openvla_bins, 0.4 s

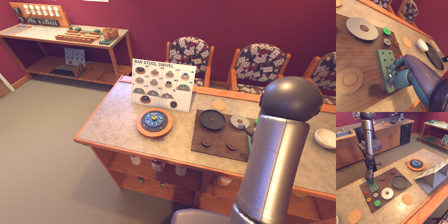R 454 201 819, 0 68 73, 81 -42 40, 10, tips 15 35 125, 24 58 125, 7 61 126, -10 41 66, -21 39 60. Base. Camera 775, 0 -68 -73

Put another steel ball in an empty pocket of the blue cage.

128 128 128 128 128 128 0 128 134 126 127 127 127 128 123 127 128 128 126 129 128 126 128 128 128
